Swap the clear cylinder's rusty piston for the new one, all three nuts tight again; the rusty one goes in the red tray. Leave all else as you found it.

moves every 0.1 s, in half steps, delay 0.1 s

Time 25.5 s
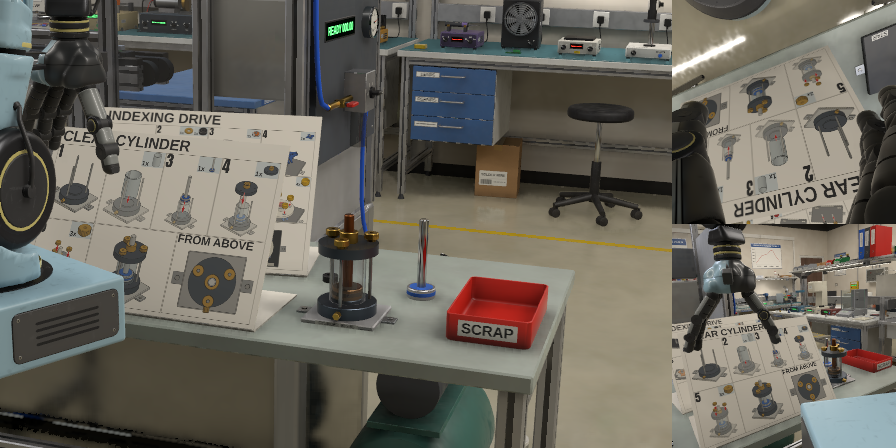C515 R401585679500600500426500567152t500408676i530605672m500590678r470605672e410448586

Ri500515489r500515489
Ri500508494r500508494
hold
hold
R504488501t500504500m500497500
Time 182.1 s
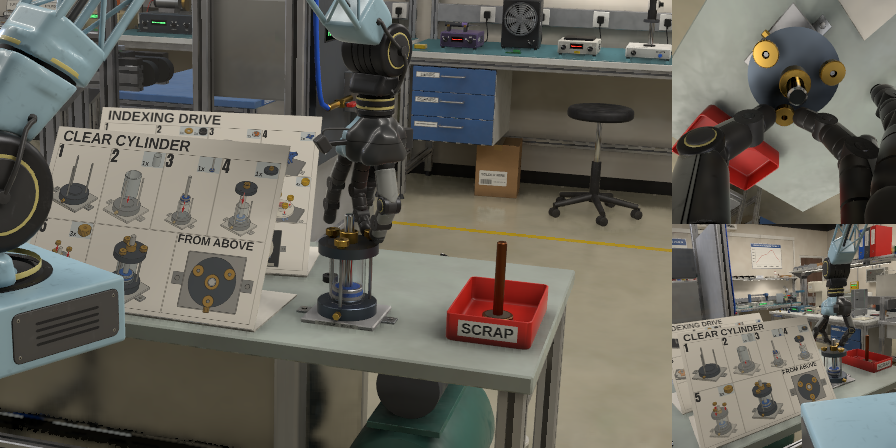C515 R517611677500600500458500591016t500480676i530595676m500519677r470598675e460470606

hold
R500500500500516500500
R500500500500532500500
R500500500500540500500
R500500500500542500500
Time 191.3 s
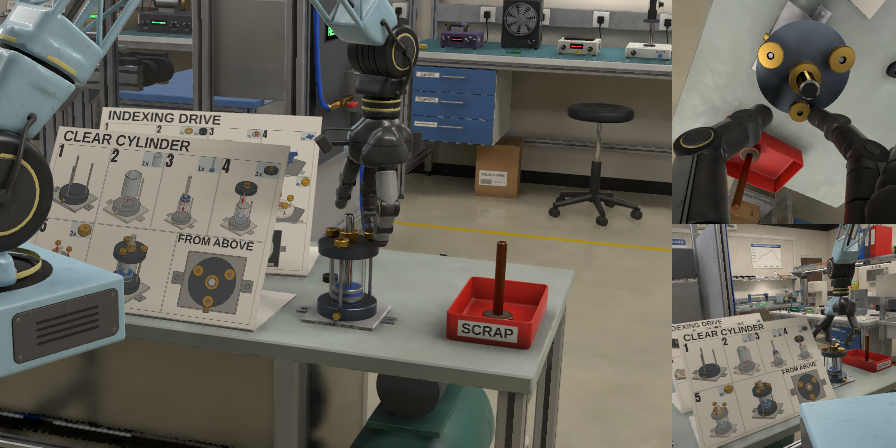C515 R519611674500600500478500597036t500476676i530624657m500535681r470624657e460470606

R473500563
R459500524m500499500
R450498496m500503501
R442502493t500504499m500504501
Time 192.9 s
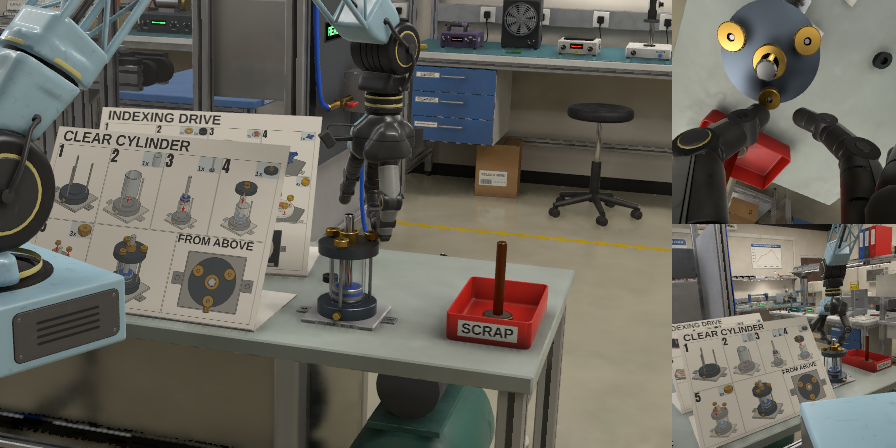C515 R520610682500600500479500598024t500472677i530624657m500519677r470624657e460472611

R464504472t500507499
R497504442t500510498
R526500444t500508498
R537500476t500502499
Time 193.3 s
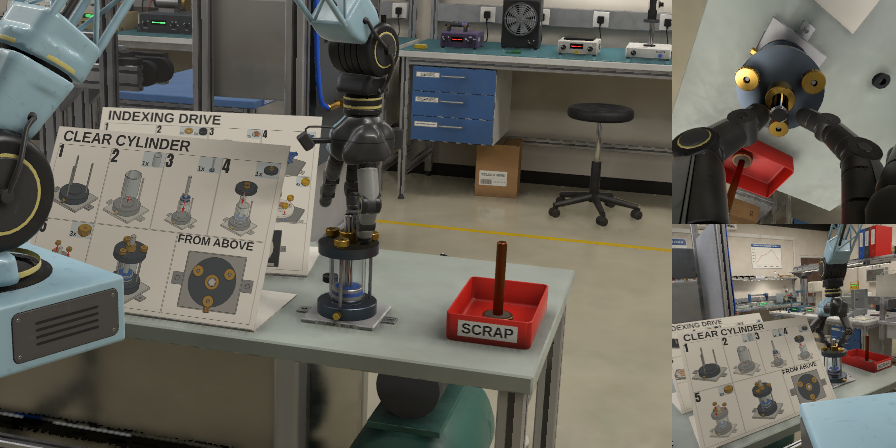C515 R513611678500600499478501598027t500472677i530624657m500522678r470624657e456468607

R546502496t500499500
R554502499m500492498
R536500528m500486497
R504500566m500483496
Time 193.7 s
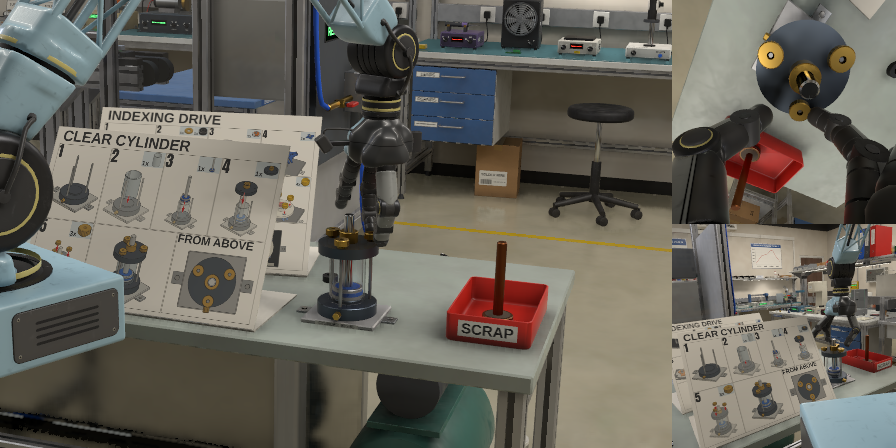C515 R521611674500600500478500598036t500476676i530624657m500535680r470624657e460470606

R473500563
R457500525m500499500
R450498496m500503501
R443502491t500504499
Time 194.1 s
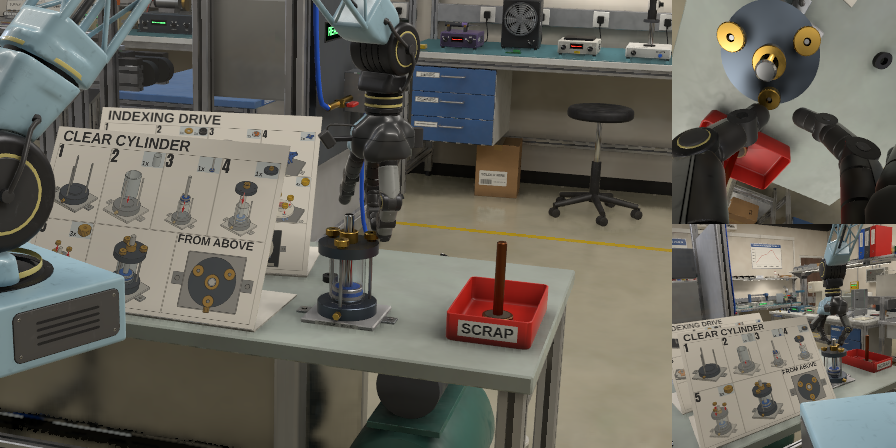C515 R521611683500600499479501598023t500473676i530624657m500519677r470624657e460472611

R465506470t500507499
R497506442t500510498
R525500446
R537498476t500502499
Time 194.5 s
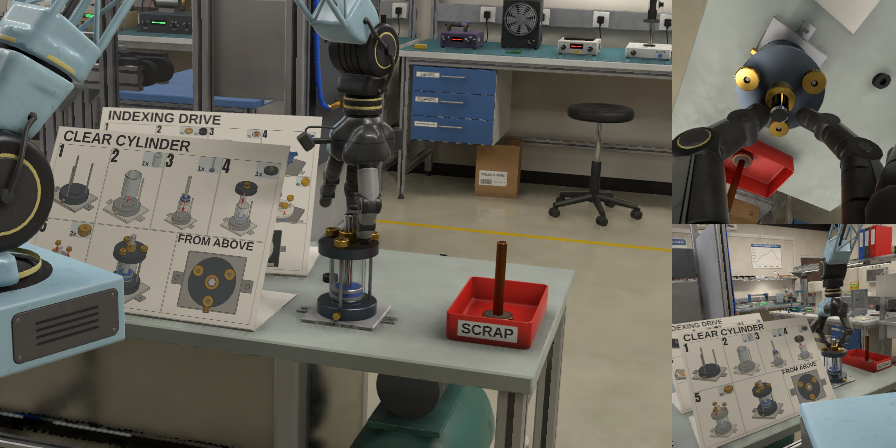C515 R513611676500600500478500598025t500474676i530624657m500522678r470624657e456468607

R548502494t500499500
R557502499m500493499
R538502530m500487497
R505500568m500482496
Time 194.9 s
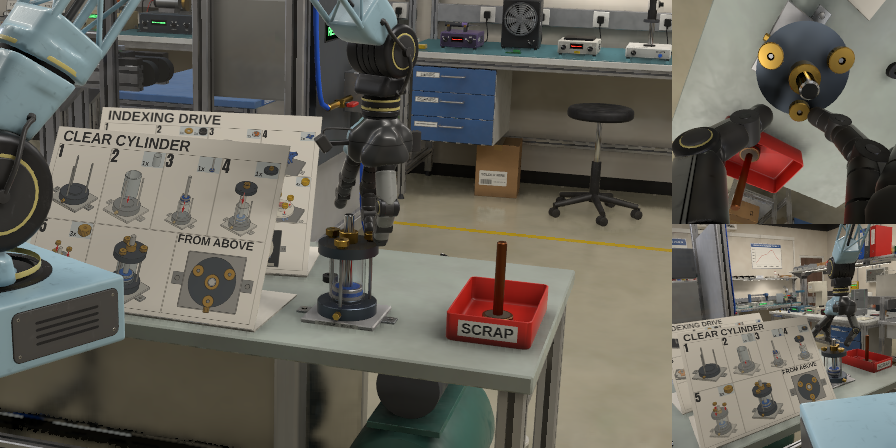C515 R521611674500600500478500597036t500476675i530624657m500535680r470624657e460470606

R472500562m500491498
R456500524m500499500
R451498495m500503501
R443504491t500502500
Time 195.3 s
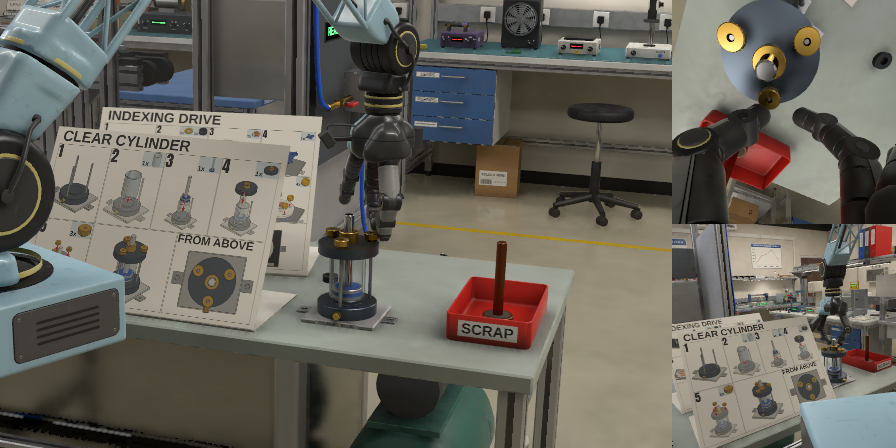C515 R521611683500600500479500598022t500474676i530624657m500519677r470624657e460472611

R463510469t500504500
R497512439
R523506444m500501500
R537498476
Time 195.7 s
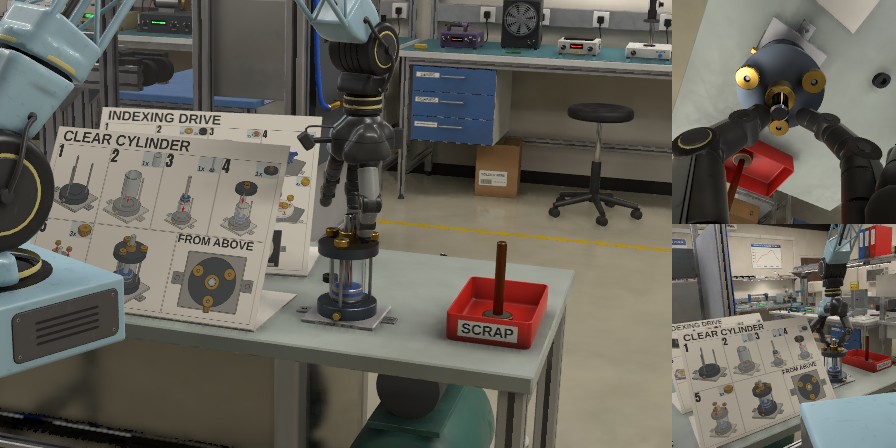C515 R513611678501600499478501598024t500475676i530624657m500522678r470624657e456468607

R548500494t500499500
R556500496t500499500m500492498
R540502511m500487497
R511500534m500482496
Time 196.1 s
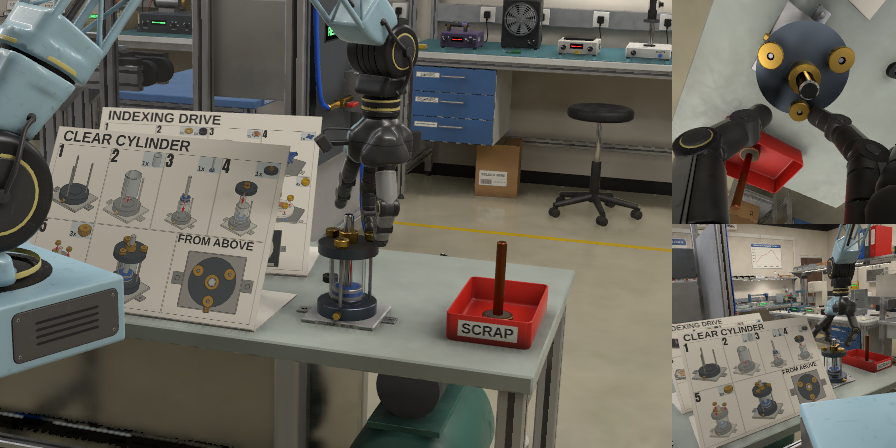C515 R519611674500600500478500597037t500475676i530624657m500536680r470624657e460470606

R494500536m500487497
R495500519m500498500
Rm500503501
Rm500505501
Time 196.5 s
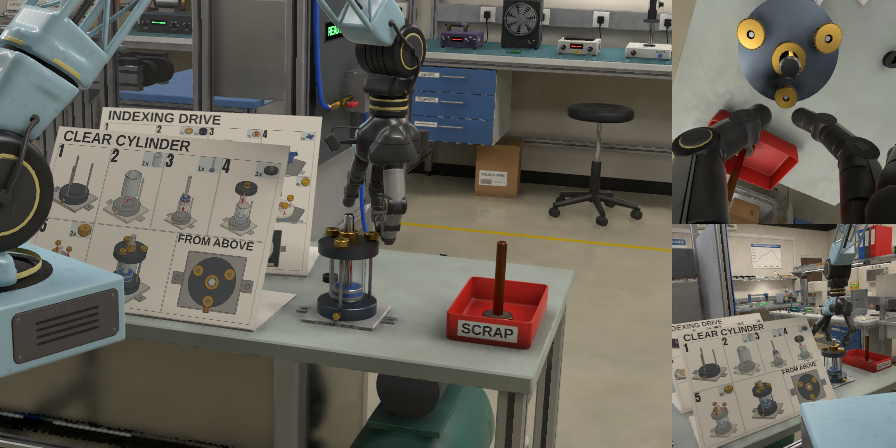C515 R523611679500600500479500598020t500475676i530624657m500518677r470624657e462472609

hold
hold
R500482500500504500500t500498500m500502500
R498466499500512500500t500497500m500504500
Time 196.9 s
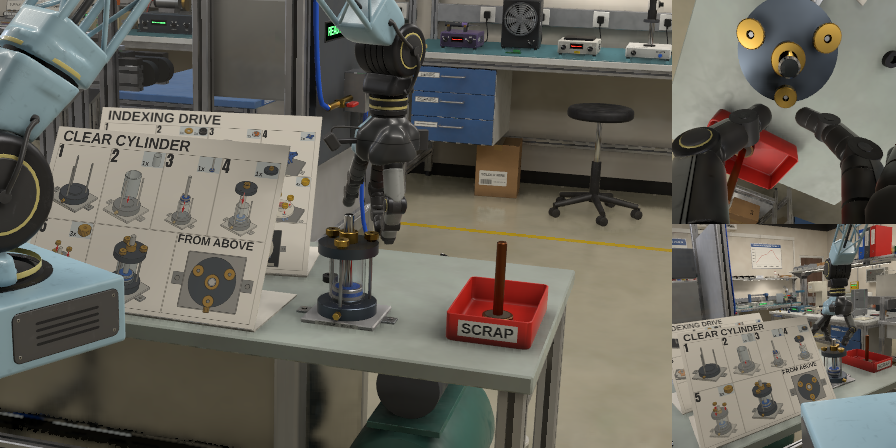C515 R522611679500600500479500598025t500475676i530624657m500523678r470624657e462472609

R494456495500532500500
R489464489500550503500
R482478481499564504500
R476492476499568504500
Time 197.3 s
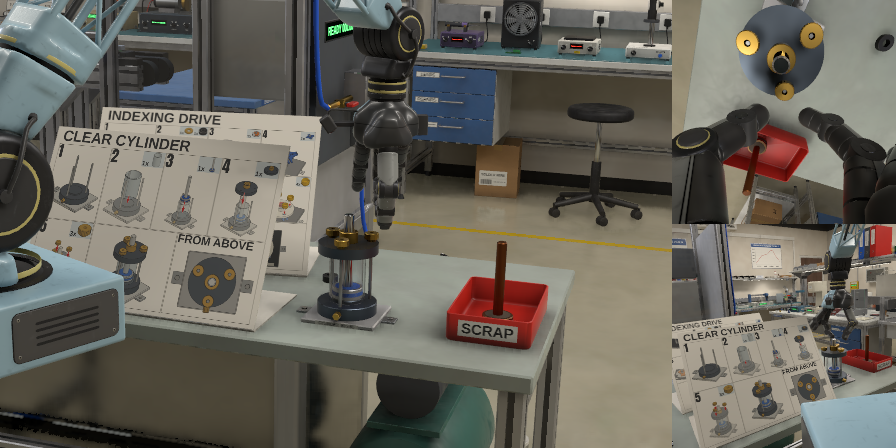C515 R521604678499600500498500600031t500472676i530624657m500526678r470624657e457469607

R474502475502568504500e468486503
R474506477502568504500
R476506476502568504500
R477504477502568504500
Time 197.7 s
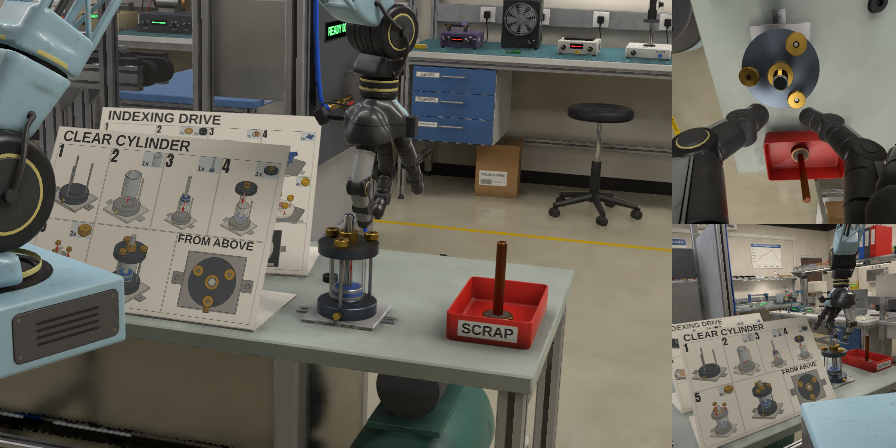C515 R516603673497600502545500589031t500472676i530624657m500526678r470624657e451466607

R476502476503566502500
R476500476502566501500
R474500477503568502500
R474498477503568502500
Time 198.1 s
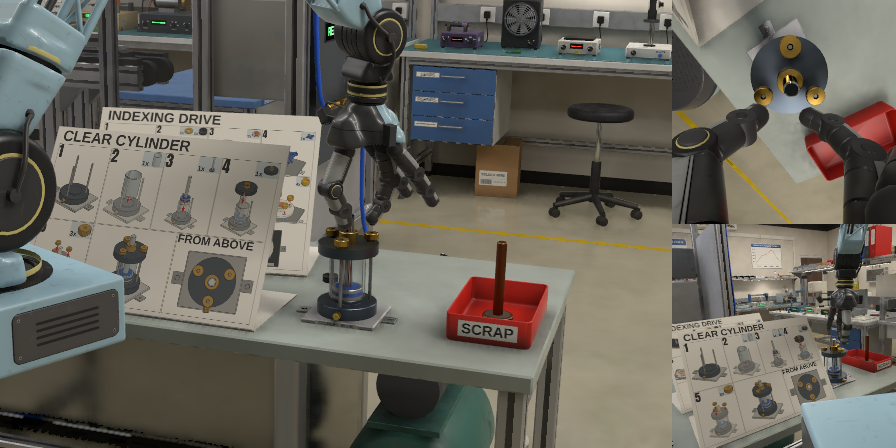C515 R512604668497600505581500559031t500472676i530624657m500526678r470624657e445463606

R474500475504568501500
R474504475503566500500
R479518478503564500500
R484530485503558500500
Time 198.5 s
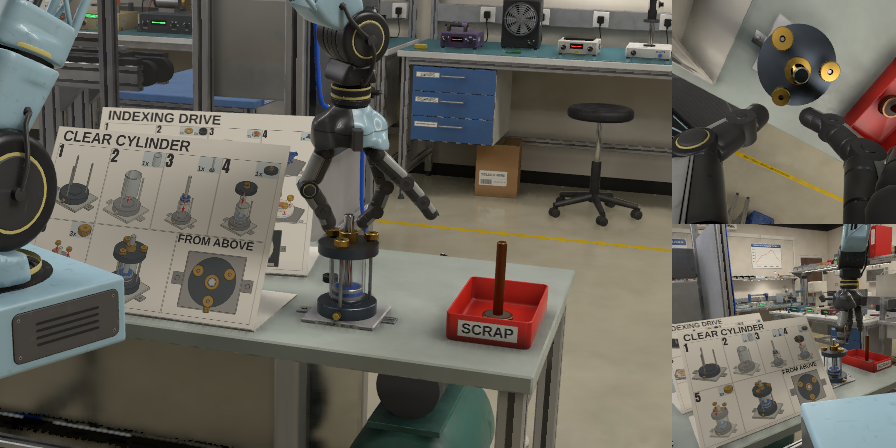C515 R507604663499600509599499514031t500472676i530624657m500526678r470624657e438459604

R491534493503542500500
R495528496502526501500
R500516500500512500500
hold
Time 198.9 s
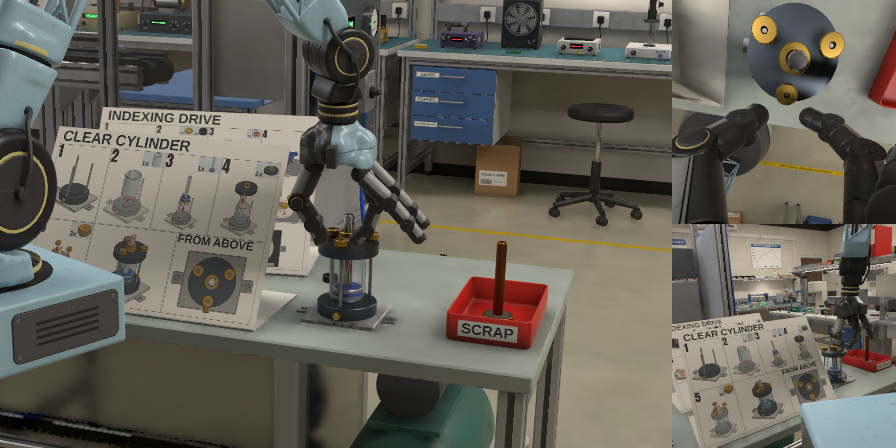C515 R504610661502599510598500482031t500472676i530624657m500526678r470624657e436460606

hold
hold
hold
R518500494t500503500m500497500
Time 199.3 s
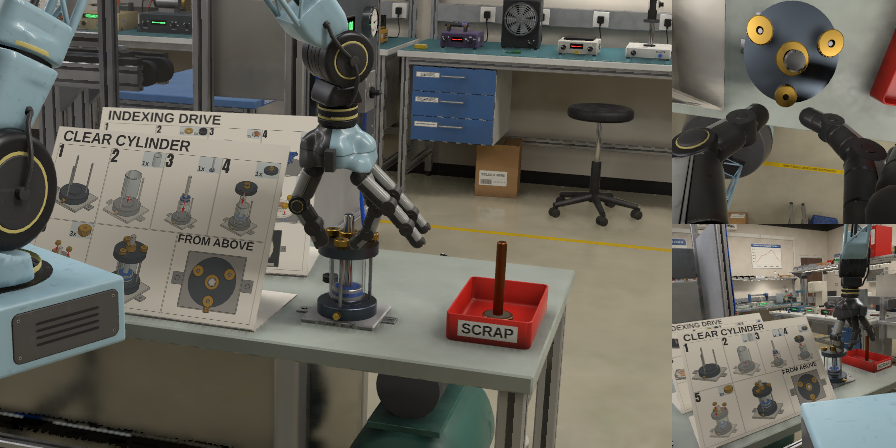C515 R504611661503599510598499480031t500472676i530624657m500526678r470624657e436460607

R533500493t500503499
R533500510t500507498i500497503m500491498r500496504
R517500534t500501500i500500499m500499500r500501500
R511498547t500504499i500499500m500496499r500499501
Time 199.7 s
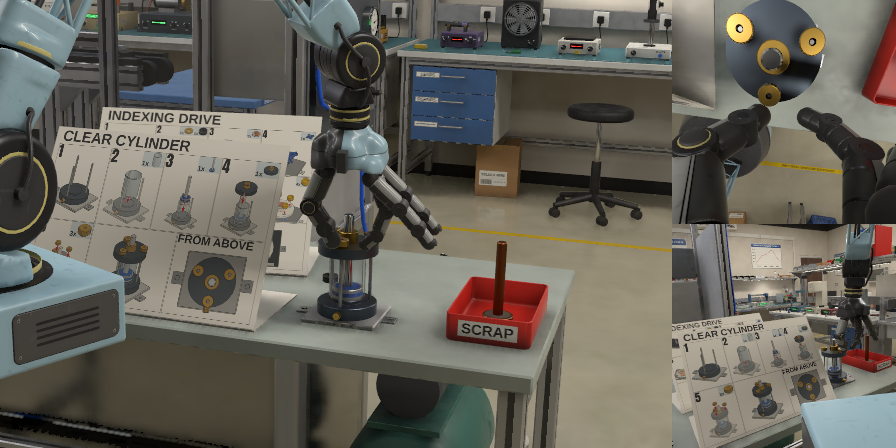C515 R509611661502599510598500481026t500474676i530624658m500523677r470624657e439461608

R514500557t500510497i500497503m500491497r500497503
R484506546501502498500t500511498i500494505m500495499r500494505
R447508525t500510498m500498499
R441502497t500499501i500503497m500508503r500505496
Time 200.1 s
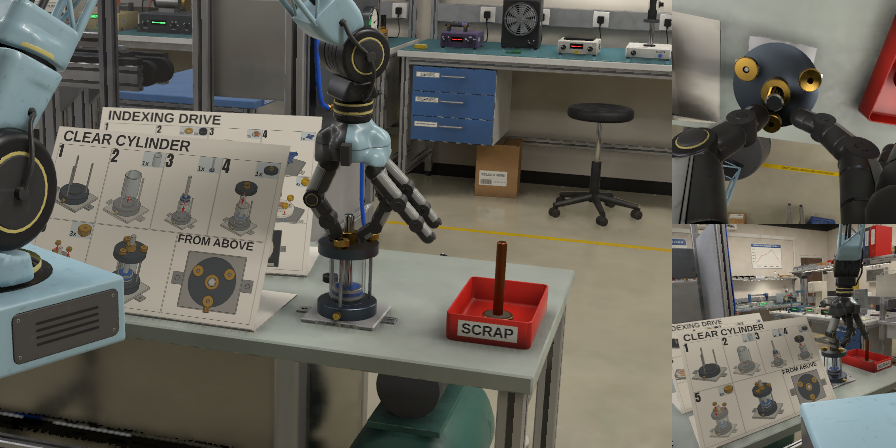C515 R509610670502600510598500481017t500475675i530622659m500515675r470620661e439464612

R462498478i500506495m500506502
R474502459
R478504450i500505496m500492499
R517504455i500505496m500485497
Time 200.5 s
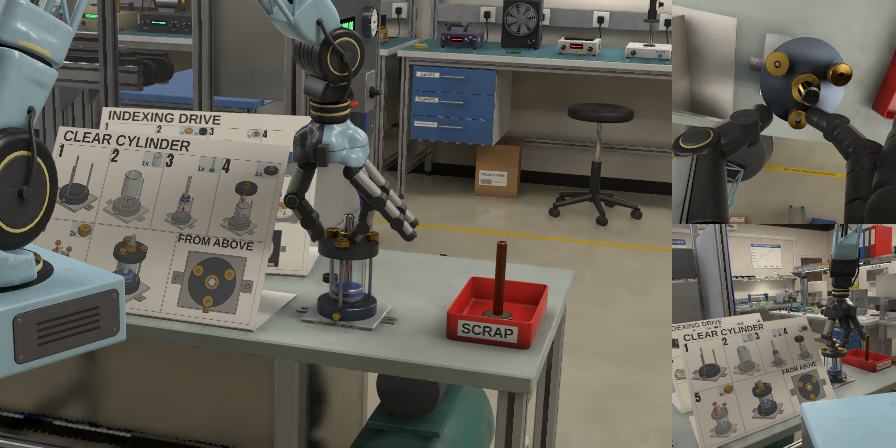C515 R501610667503599511598499481037t500476676i530619662m500536680r470624658e435460609

R563502471i500505496m500483497
R567502499i500504497m500492498
R533500526m500499500
R511498547m500502501
